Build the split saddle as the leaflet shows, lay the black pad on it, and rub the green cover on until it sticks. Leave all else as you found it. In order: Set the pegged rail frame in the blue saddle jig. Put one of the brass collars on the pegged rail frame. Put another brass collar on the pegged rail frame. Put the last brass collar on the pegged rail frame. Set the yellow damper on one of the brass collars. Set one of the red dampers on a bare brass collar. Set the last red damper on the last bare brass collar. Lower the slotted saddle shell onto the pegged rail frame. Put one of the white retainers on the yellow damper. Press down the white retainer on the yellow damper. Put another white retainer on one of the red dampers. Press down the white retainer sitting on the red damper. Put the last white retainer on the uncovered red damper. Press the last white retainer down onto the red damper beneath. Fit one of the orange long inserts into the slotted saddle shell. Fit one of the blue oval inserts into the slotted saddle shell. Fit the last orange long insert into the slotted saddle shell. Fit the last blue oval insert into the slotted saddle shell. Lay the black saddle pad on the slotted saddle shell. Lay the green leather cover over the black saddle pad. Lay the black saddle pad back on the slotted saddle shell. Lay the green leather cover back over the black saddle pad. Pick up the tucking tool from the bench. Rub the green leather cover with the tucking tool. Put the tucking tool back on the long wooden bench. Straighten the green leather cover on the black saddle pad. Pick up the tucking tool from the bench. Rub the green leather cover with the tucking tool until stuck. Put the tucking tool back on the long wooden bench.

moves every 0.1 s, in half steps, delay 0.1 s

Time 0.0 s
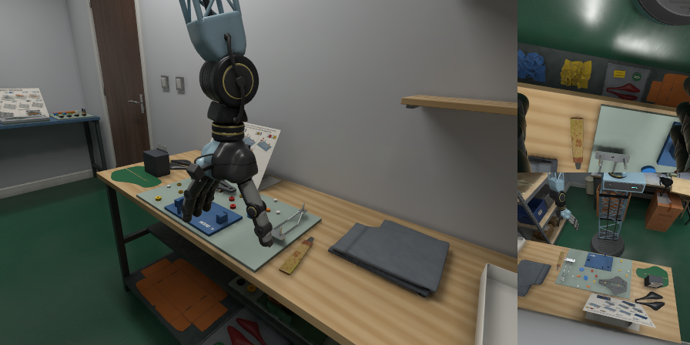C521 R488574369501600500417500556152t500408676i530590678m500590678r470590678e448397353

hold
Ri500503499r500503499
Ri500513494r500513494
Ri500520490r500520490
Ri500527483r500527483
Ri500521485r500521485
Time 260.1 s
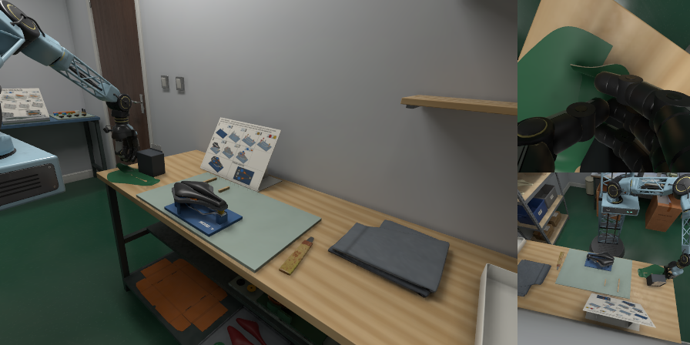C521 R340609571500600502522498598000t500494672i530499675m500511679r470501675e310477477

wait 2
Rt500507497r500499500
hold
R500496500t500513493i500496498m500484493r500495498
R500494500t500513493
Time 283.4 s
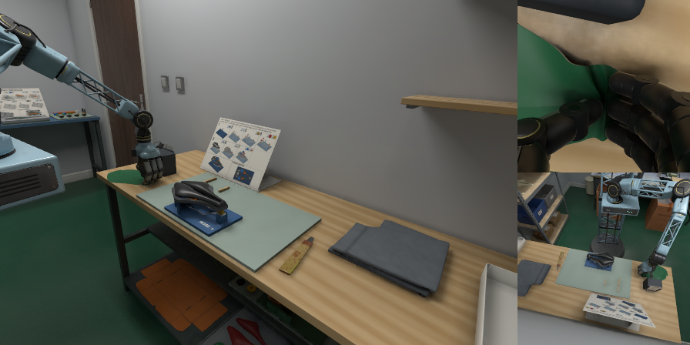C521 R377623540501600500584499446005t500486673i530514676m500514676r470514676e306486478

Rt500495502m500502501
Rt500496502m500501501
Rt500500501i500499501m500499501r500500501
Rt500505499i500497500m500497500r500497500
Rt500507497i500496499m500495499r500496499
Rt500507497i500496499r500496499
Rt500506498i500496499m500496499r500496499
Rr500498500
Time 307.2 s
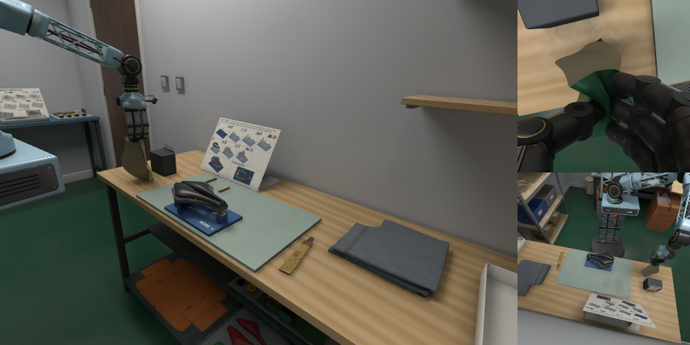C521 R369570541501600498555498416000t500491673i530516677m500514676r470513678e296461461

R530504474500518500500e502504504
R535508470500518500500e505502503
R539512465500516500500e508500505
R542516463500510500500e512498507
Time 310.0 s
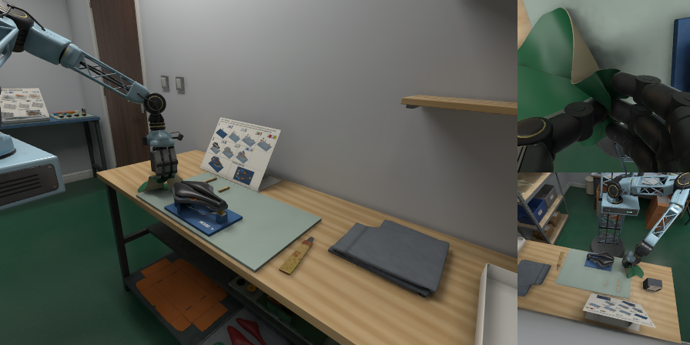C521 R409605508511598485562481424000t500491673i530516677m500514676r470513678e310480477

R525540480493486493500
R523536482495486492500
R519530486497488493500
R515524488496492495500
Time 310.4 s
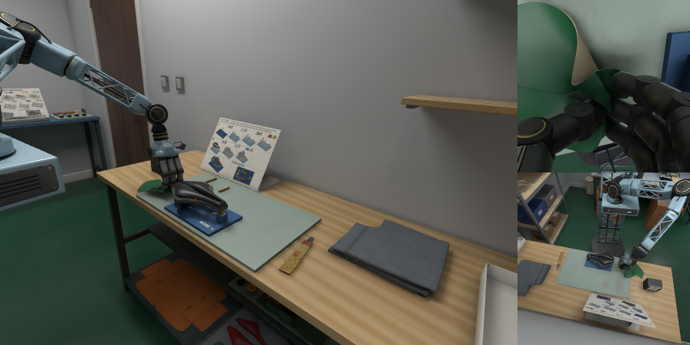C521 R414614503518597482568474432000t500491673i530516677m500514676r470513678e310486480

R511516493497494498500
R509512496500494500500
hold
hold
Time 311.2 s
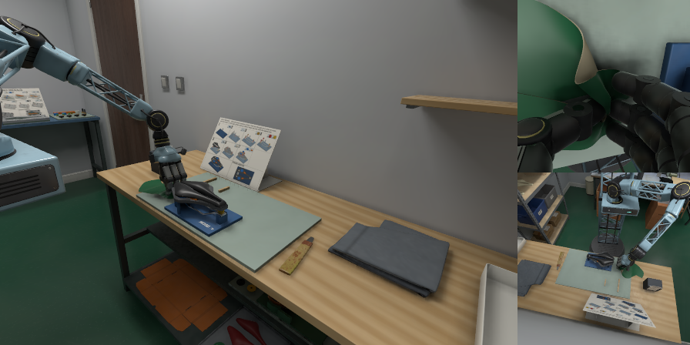C521 R416617502520596482571473435008t500485675i530517678m500516678r470516678e311488481

Ri500510500m500513501r500511500
Rt500491500i500509500r500509500
hold
hold
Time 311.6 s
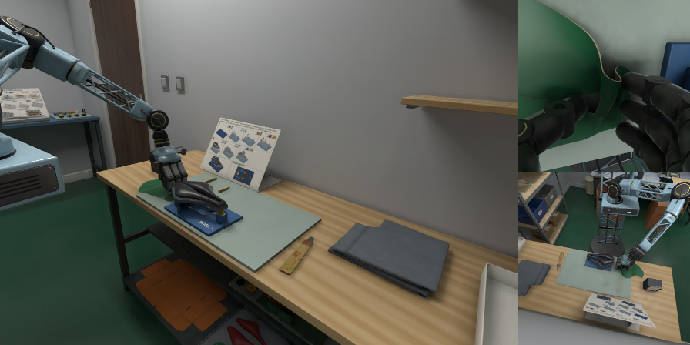C521 R416617502520596482571473435036t500470676i530528678m500529679r470527678e311488481

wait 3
R500498500
R499492502
R496486502
R492478505e484496492
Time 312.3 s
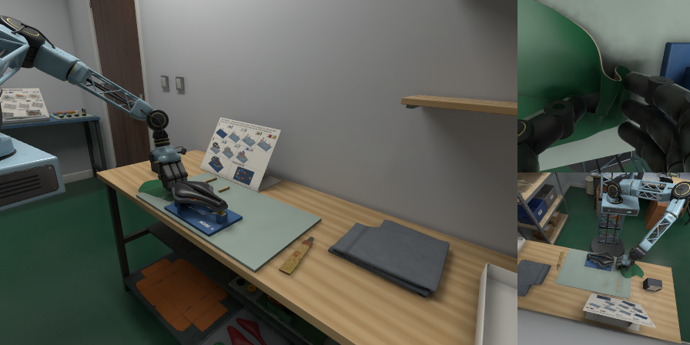C521 R416616502520596482571473435036t500469676i530528678m500529679r470528678e311487480

R490470508502500501500e489486491
R484460514508498510500e509450489
R483450520515496517500
R478444524518496521500
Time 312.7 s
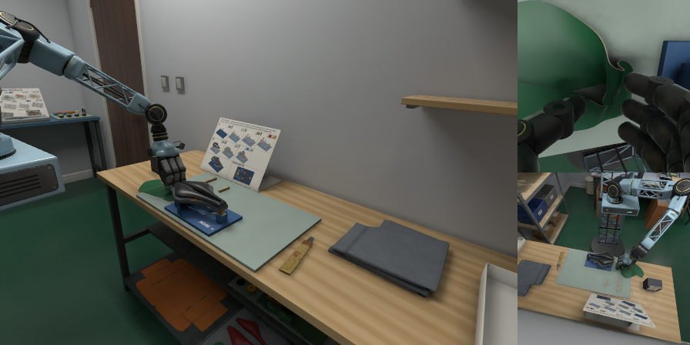C521 R413609505516598486573479435037t500469676i530528678m500529679r470528678e312477478

R476452523516496520500
R486472515509498513500
R497490505
hold
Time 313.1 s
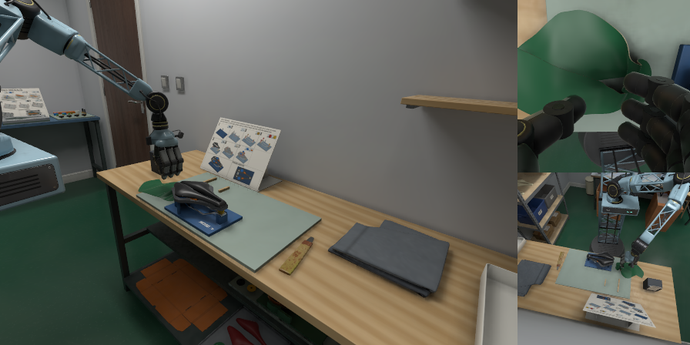C521 R409601509506600495576492435037t500469676i530528678m500529679r470528678e317467475

hold
R497500501502484501500t500498500i500502500m500501500r500502500
R496502502502468501500t500495500i500505500m500505500r500506500e503488495
R496500502502462501500t500492500i500509500m500508500r500509500
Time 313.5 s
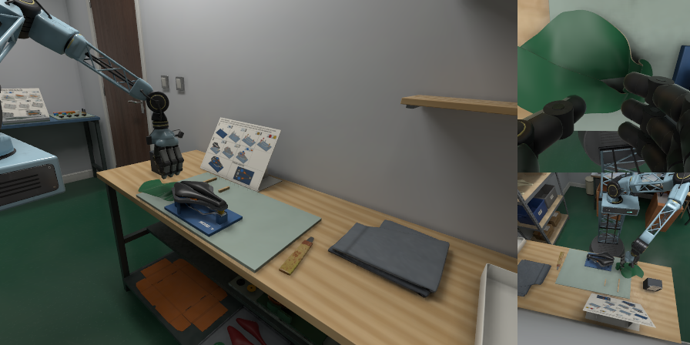C521 R409601509505600496581493442038t500468676i530529678m500530679r470529678e318465475

R493500503500460500500t500490500i500511500m500511500r500511500
R493500503500460500500t500488500i500511500m500511500r500511500
R496500502500462500500t500488500i500511500m500511500r500511500e508486495
R496500502499462502500t500487500i500511500m500511500r500511500
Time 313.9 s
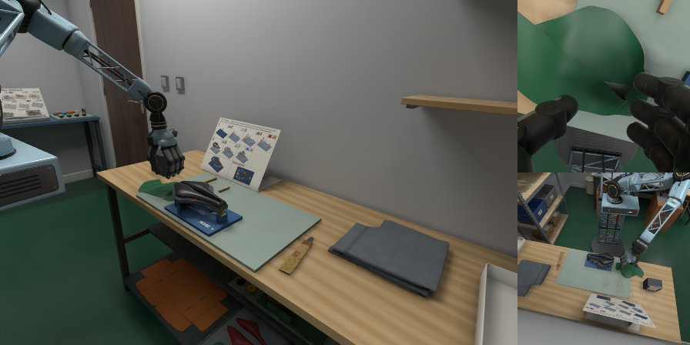C521 R408601510506600498594493468061t500457676i530542678m500542679r470542678e320461473

R495502504499462502500t500488500i500512500m500512500r500512500
R495500504502462501500t500490500e512484496
R495500504502462501500
R495500504502462501500
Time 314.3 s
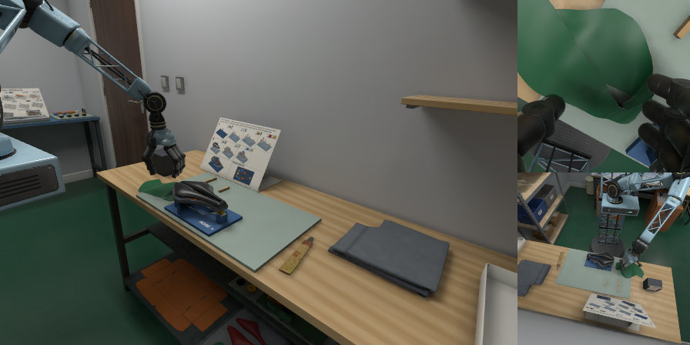C521 R407601511506600500600494496086t500444676i530554678m500554679r470554678e322458473

R495500504500464500500
R495500504500464500500
R495500504500462500500e515486495
R496500502499462502500
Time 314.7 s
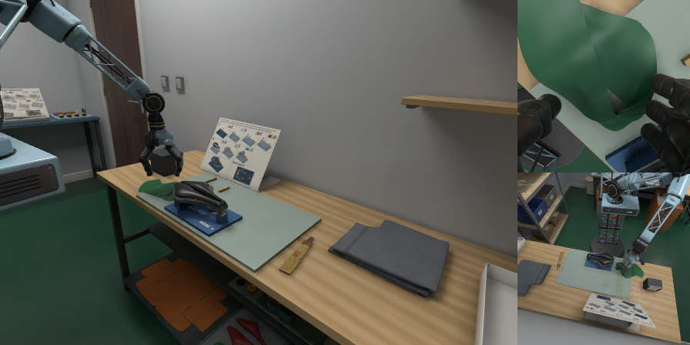C521 R406601512506600501597494524089t500442676i530555678m500555679r470555678e326454471

R496500502499462502500
R495500504502462501500e518484497
R495502504502462501500
R495502504500462500500
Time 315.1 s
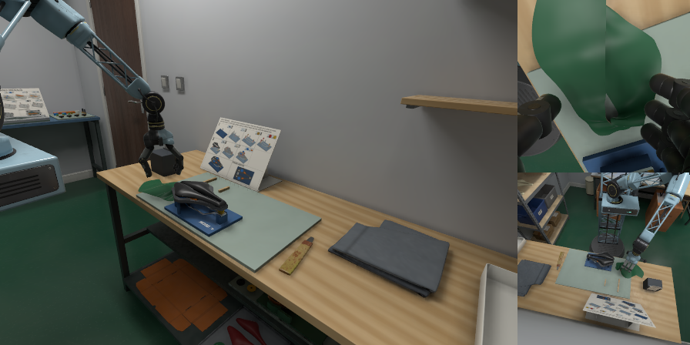C521 R405601513505600503586495551089t500442676i530555678m500555679r470555678e330451471

R495502504499462502500
R496502502499462502500
R496502502500464500500e518490497
R496502502500464500500
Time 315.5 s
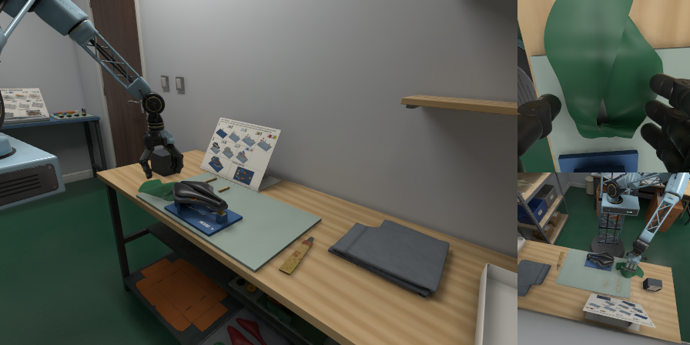C521 R404602514503600503568495574089t500442676i530555678m500555679r470555678e334448470

R495502504499462502500
R497502505499462502500e518492497
R496502502500462500500
R496502502502462501500
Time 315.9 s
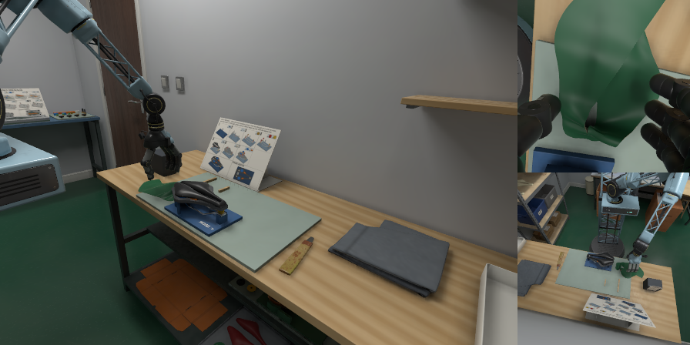C521 R403603514502600503544496590089t500442676i530555678m500555679r470555678e338446469

R496502502502462501500e520492498
R498502503500462500500
R492502505499462502500
R495502504499464502500
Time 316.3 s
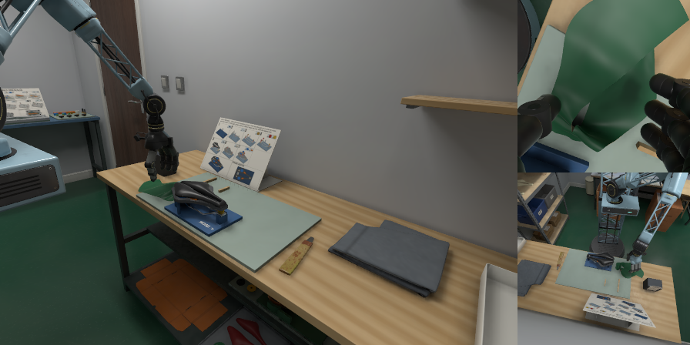C521 R402603515501600504516496599089t500442676i530555678m500555679r470555678e343444469

R499504502500464500500
R496504502500462500500
R496504502500462500500
R498504503500462500500e513498501
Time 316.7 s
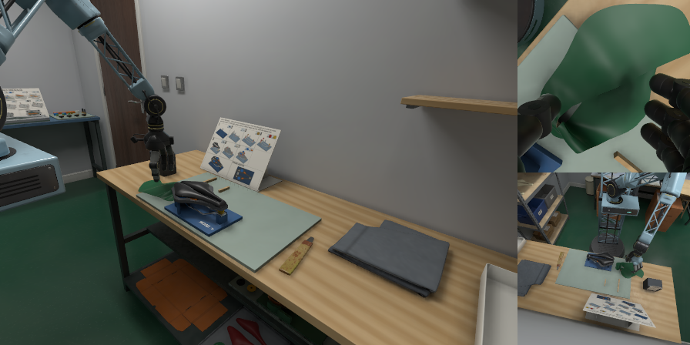C521 R401604516499600504488496599089t500442676i530555678m500555679r470555678e348443469

R495504504500462500500
R495502504500462500500
R498502503500462500500
R496504502500462500500
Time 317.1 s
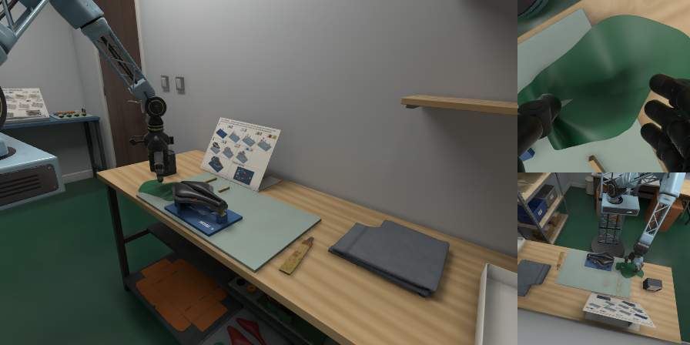C521 R400605517499600503460497592089t500442676i530555678m500555679r470555678e351442469

R496504502500462500500
R498504503500464500500
R496504502500464500500e511502502
R496504502500462500500
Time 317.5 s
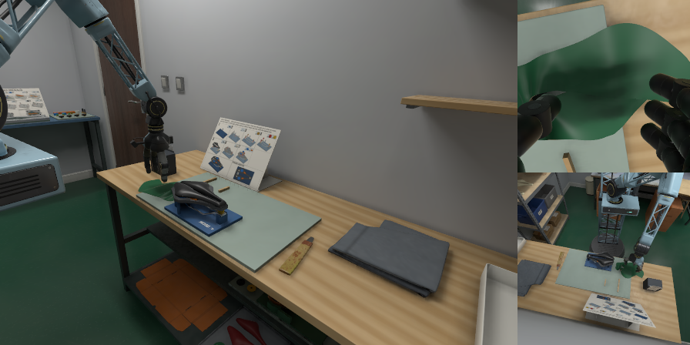C521 R399606517498600503436497577089t500442676i530555678m500555679r470555678e355441468

R493504503500462500500
R498504503498462499500
R498504503498462499500
R496504502500462500500
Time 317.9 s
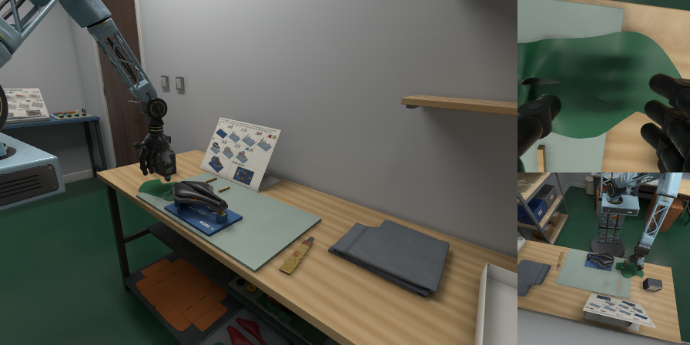C521 R398607518498600501417498555089t500442676i530555678m500555679r470555678e358441469

R496504502500462500500
R496504502500464500500e513502501
R495506504500462500500
R496504502500462500500
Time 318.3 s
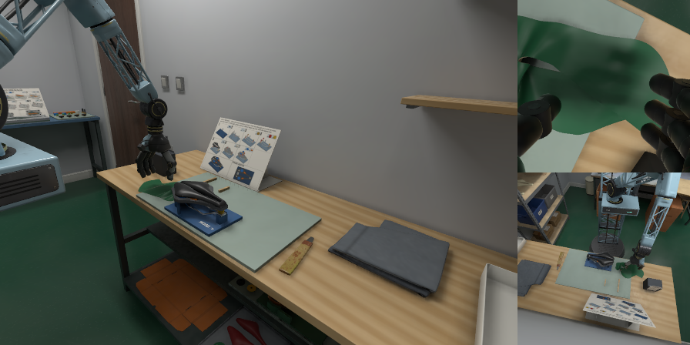C521 R397608519498600500404498529089t500442676i530555678m500555679r470555678e362441468

R499504502500464500500e514500500
R499504502500462500500
R496506502500462500500
R496504502500462500500
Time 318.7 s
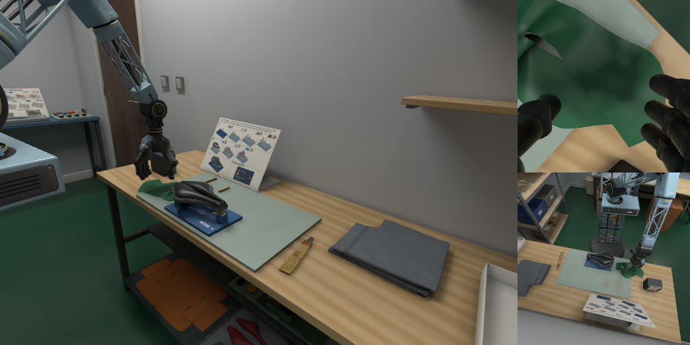C521 R397609519499600500400499500089t500442676i530555678m500555679r470555678e365441468

R496504502500462500500e512500500
R495504504502462501500
R498504503502462501500
R499504502500464500500
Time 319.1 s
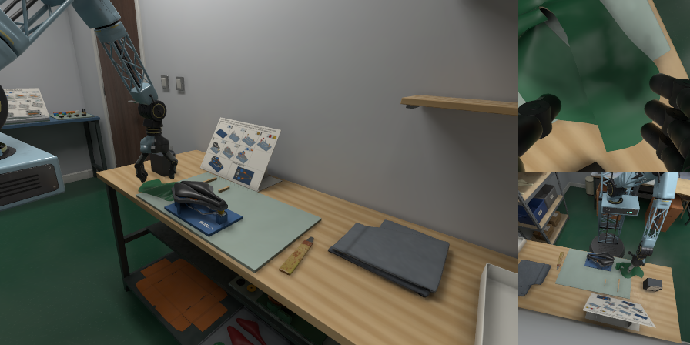C521 R396610520499600500404499472089t500442676i530555678m500555679r470555678e369441468

R496504502500464500500e507502500
R496506502500462500500
R499504502501462498500
R498504503503462499500e531498496
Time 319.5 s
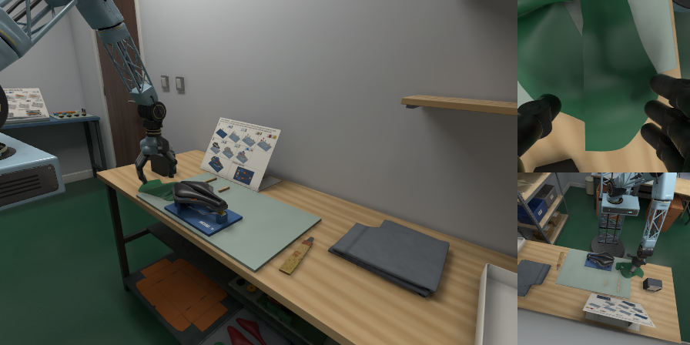C521 R396611520499600499416499446089t500442676i530555678m500555679r470555678e371442468

R493504503502462501500e546498494
R497504501500462500500e552500493
R499504502500462500500e550502492
R496504502500464500500e550504492
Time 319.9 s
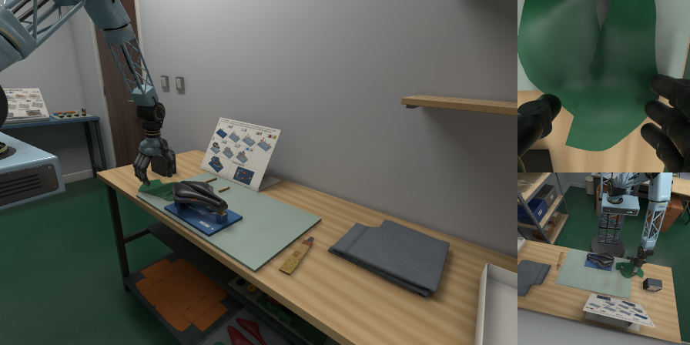C521 R395612521500600500435500424089t500442676i530555678m500555679r470555678e381442467

R496504502500466500500e548506492
R499504502502478501500
hold
hold
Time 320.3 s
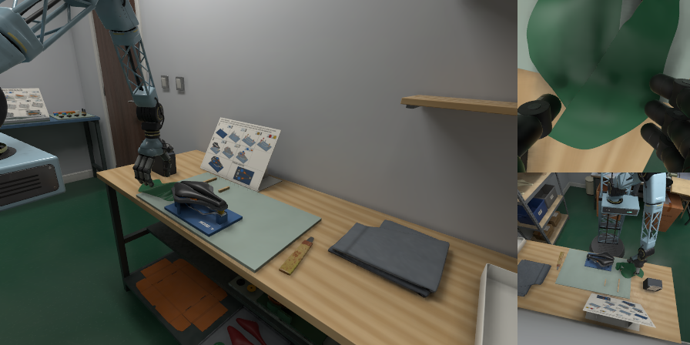C521 R394613521500600500452500412089t500442676i530555678m500555679r470555678e388443466

R500498500
hold
hold
Rt500499500i500513500m500515499r500513500
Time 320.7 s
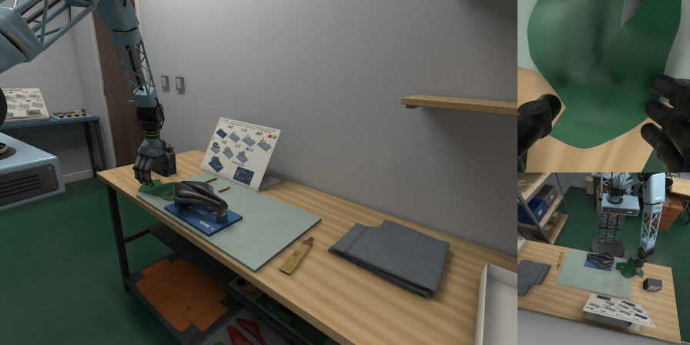C521 R394613522500600500451500413089t500442676i530555678m500555679r470555678e388442466

Rm500514499
Ri500517498m500517498r500517498
Ri500517497m500517497r500517497
Ri500517496m500517496r500517496
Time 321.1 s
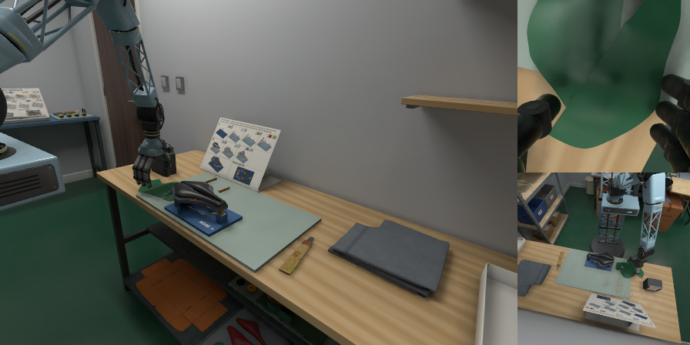C521 R394613522500600500451500413106t500442676i530571677m500571677r470571678e388442466

Ri500516495m500516495r500516495
Ri500514496m500513496r500514496
Ri500510497m500510497r500510497
Rt500500499i500507498m500507498r500507498
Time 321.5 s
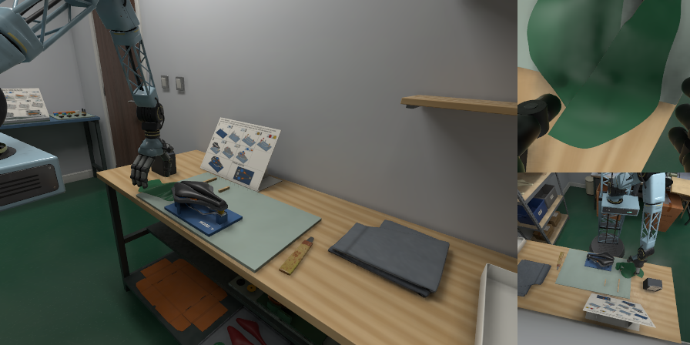C521 R394613522500600500451500413125t500442676i530590673m500591672r470590673e388442466

Rt500502500i500506499m500506499r500506499
Rt500504499i500505499m500505499r500505499
Rt500504499i500505499m500505499r500505499
R500502500497500501500t500504498i500505498m500505498r500506498
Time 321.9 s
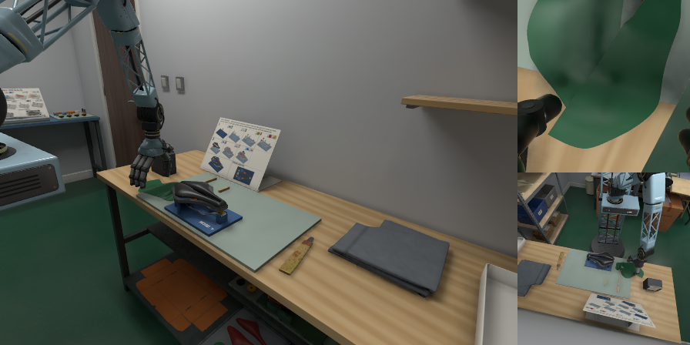C521 R394613522500600500451500413131t500444675i530598671m500599671r470598671e388442466

R502514504490500505500t500503499i500505498m500505498e531526510
R503526507482500510500i500505498m500505498r500505498e556546516
R504534505486500508500i500504499m500504499r500505498e545546519
R501534503t500501499i500504499m500504499r500505498e518534516
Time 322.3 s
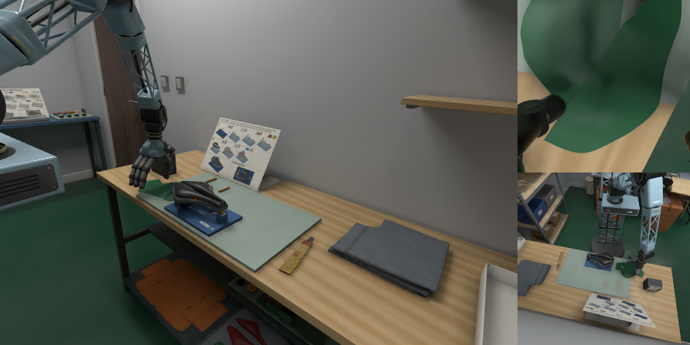C521 R395617522495600491451490413133t500448674i530604669m500605668r470604669e396450469

R496526502t500503498i500504499m500504498r500504498e504522512
R497518501i500505498m500505498r500504498e502514508
R500510500t500503498i500505497m500505497r500504498e500506504
Rt500501498i500505497m500504498r500504499e499502502
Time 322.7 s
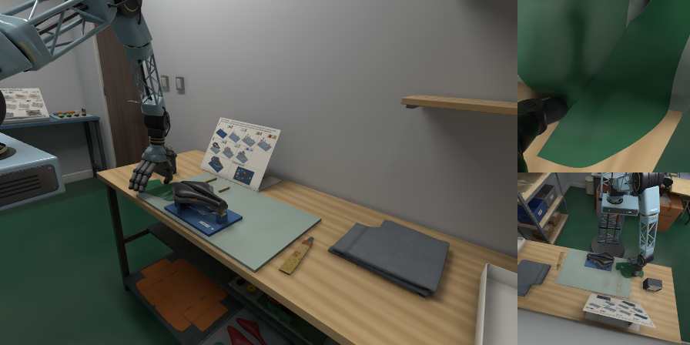C521 R394622522495599490452489413136t500451671i530610667m500611666r470610666e396453471

Rt500502498i500505497m500505497r500504498
Rt500498501m500504498r500504498
R500500500t500496503i500503498m500504498r500505496
R495500504t500494503i500503498m500504498r500505497
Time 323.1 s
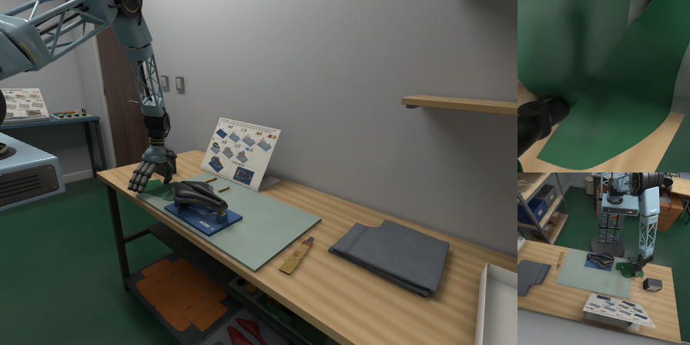C521 R394622522495599491452489413140t500452671i530615664m500616663r470615664e396453471

R489504510t500494503i500503498m500504497r500504497
R480506516t500495502i500503499m500504497r500503498
R475508520t500497502i500503499r500503498
R472508522t500497501i500503498
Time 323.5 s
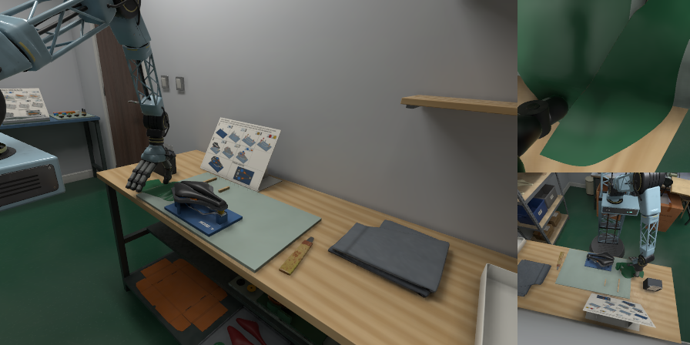C521 R392622525496600492451491413148t500450673i530620661m500622660r470620660e394454472

R469508523t500498500
R468508525i500503497
R468508525i500505495
R471506524
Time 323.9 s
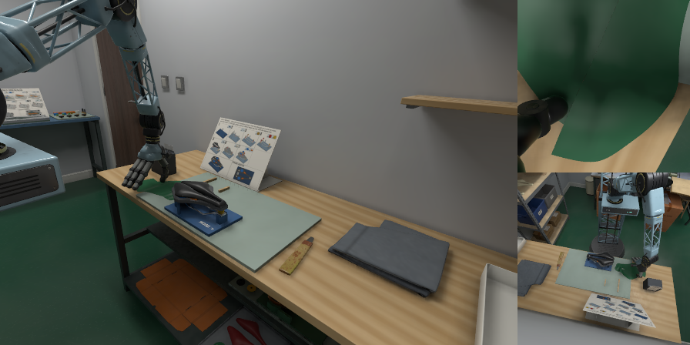C521 R386622530496600492451491413149t500451673i530620661m500623659r470622659e390456474

R473506521i500506495e484514514
R478506517t500498501e488514511
R484506511e493512507
R492506505i500502498e498510506
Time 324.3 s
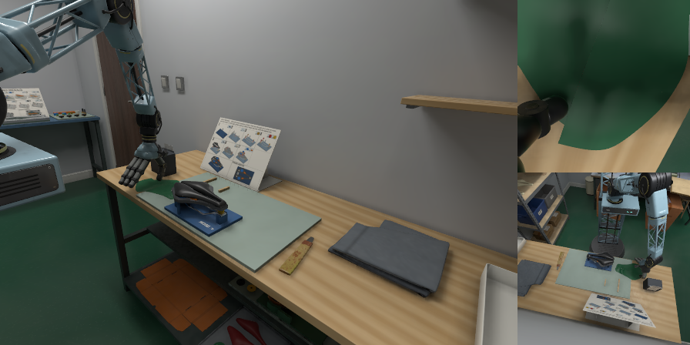C521 R381622534496600492451491413149t500451673i530623658m500623659r470622659e387457476

R496506502
hold
hold
R493510496503498499500i500503497
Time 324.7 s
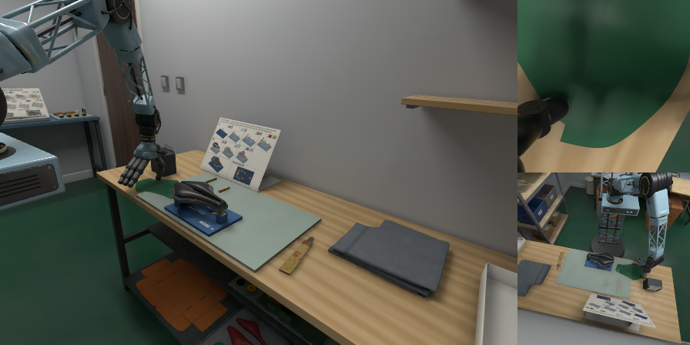C521 R381622535496600492451491413148t500451673i530622659m500623659r470622659e386457476

R488512493508498495500
R480514490510498495500
R475514494510500495500
R471514501508500495500t500499501
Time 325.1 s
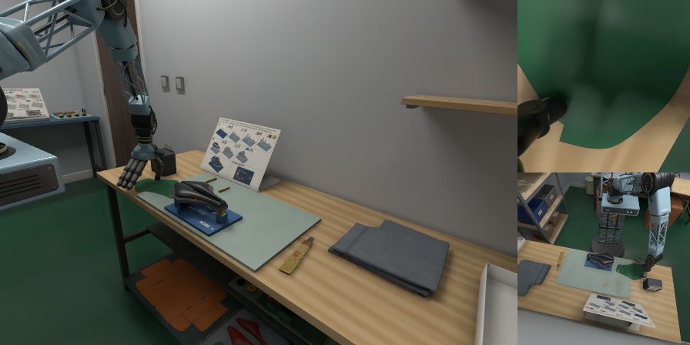C521 R378623534499600499451499413150t500449673i530622660m500623659r470622659e380454475

R470512507505498496500
R467512515503498499500
R468512520501498498500
R471510520
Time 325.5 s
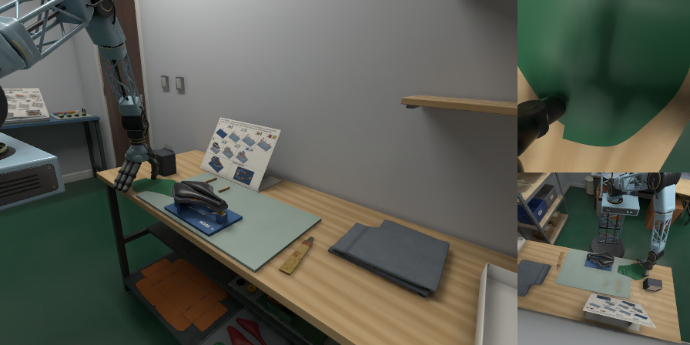C521 R373624536502600505451506413151t500448673i530622660m500623659r470622659e372454477

R472510518
R484508511
hold
hold
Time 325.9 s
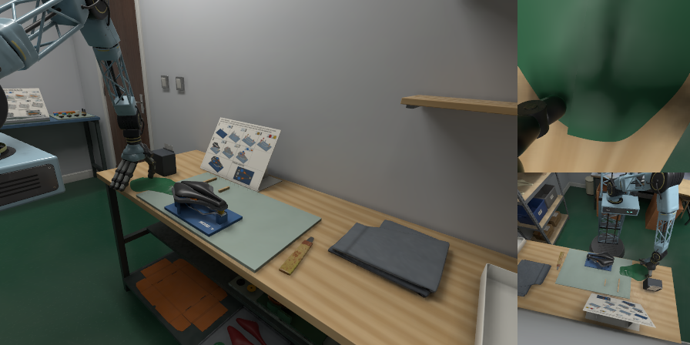C521 R369624539504600506451507413151t500448673i530622660m500623659r470622659e369455477

hold
R496490500495498504500
R493472496494498506500
R490454475492500505500
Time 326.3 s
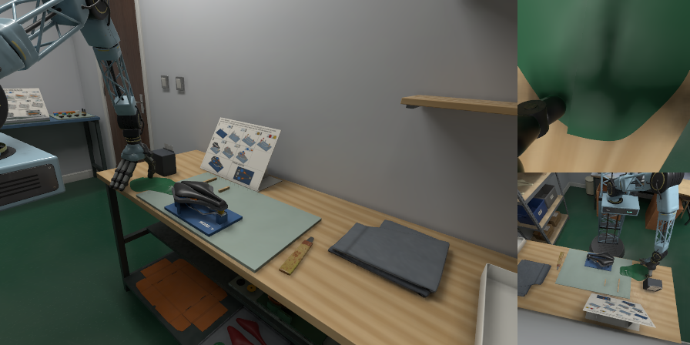C521 R368622539502600505451505413151t500448674i530622660m500622659r470622659e371453476

R486448448492500505500e504450467
R479466432
R478490434
R486500458497500501500
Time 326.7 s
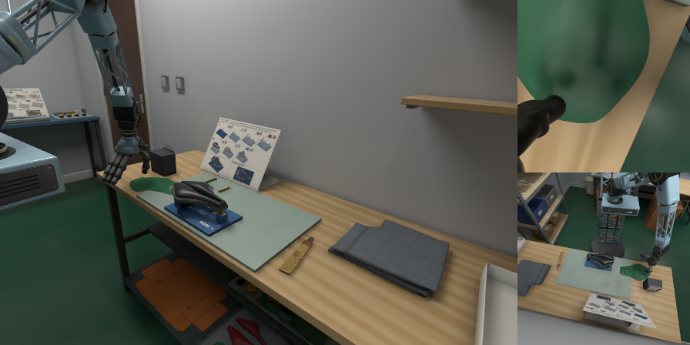C521 R364614528500600501451501413151t500448674i530622660m500622659r470622659e370444470

hold
hold
hold
R498516473497500501500
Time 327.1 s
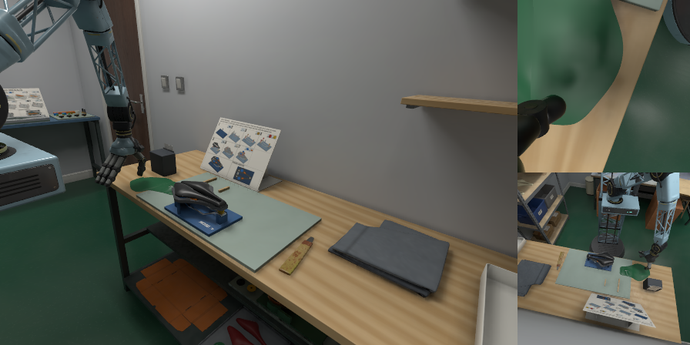C521 R363614525500600500451500413151t500448674i530622660m500622659r470622659e370443470

R499530450496500502500
R499536452
R500532469
R499530483
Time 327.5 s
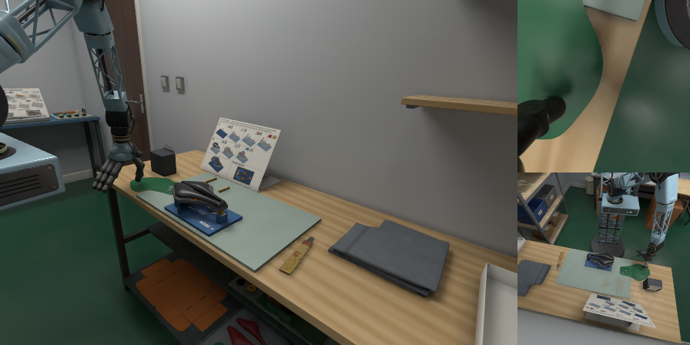C521 R363620517499600499451498413151t500448674i530622660m500622659r470622659e370446471

R499524494
R500512496500498500500
R499510487497494501500
R496510481497492501500
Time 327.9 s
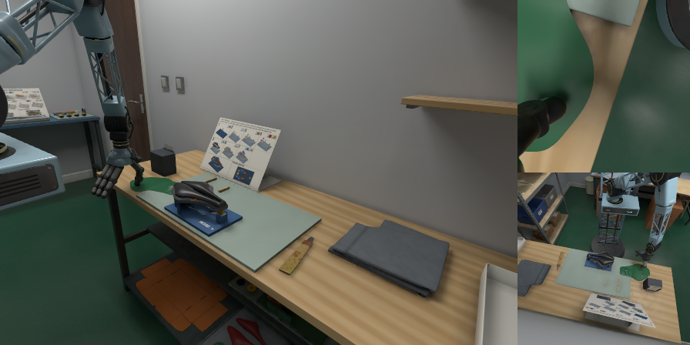C521 R363623515499600500452500412151t500448673i530622660m500622659r470622659e369446472

R496510473496490502500
R497510467494486501500
R498508466494486501500
R496508462494486501500
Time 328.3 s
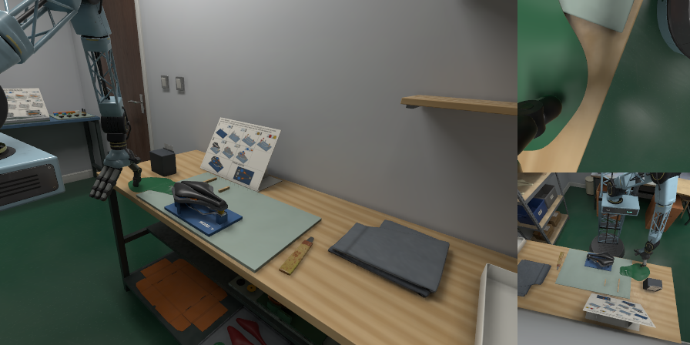C521 R362623510500600501460501408152t500443673i530622660m500622659r470622659e368445471

R497508463494486501500t500505500
R501508468494488501500t500508499
R501508472493490503500t500508499
R500508481
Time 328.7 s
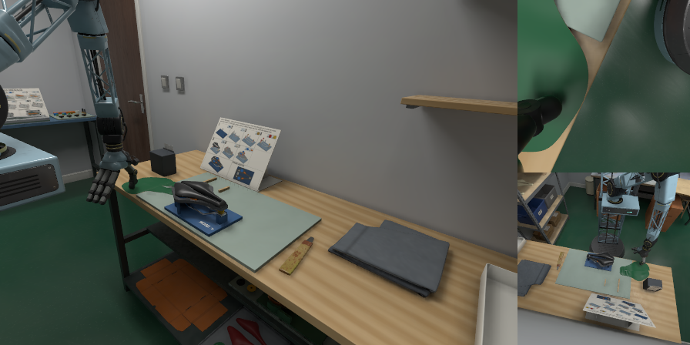C521 R362623504500600501469501405152t500446673i530622660m500622659r470622659e369443470

R500508488494496501500t500504500
Rt500502500
Rt500501501
Rt500501502
